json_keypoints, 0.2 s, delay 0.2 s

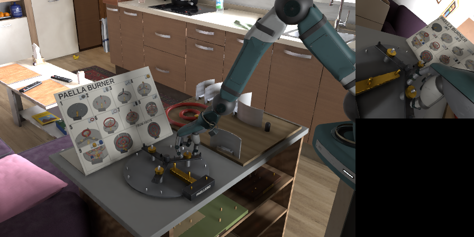R 495 -272 63, 0 0 -100, 83 -56 0, 12, tips -1 27 124, 32 65 125, 7 44 69. Base. Camera 778 742 751, -21 -86 -46, -97 23 1
{"arm": {"points": [494.8, -272.3, 183.0, 481.4, -263.3, 63.1, 507.9, -281.0, 63.0], "thumb": [-1.0, 27.4, 123.8], "index": [32.0, 64.8, 125.1], "middle": [6.8, 43.7, 69.3]}, "base": [0.0, 0.0, 0.000]}

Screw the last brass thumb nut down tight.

{"arm": {"points": [494.9, -272.5, 183.2, 486.4, -266.8, 63.2, 503.0, -277.9, 63.2], "thumb": [10.5, 43.4, 122.9], "index": [24.9, 49.0, 121.6], "middle": [6.8, 43.7, 69.0]}}
